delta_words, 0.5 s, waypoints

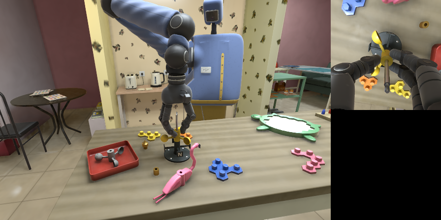R 35 292 584, 0 100 0, -95 0 -31, 16, tips 0 -21 176, 15 17 178, -15 17 178. Camera 403, -1 34 94, 100 4 0

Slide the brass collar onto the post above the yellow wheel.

R up 68 away 1 tipaway 0 open 17t500493500i500511500m500510500
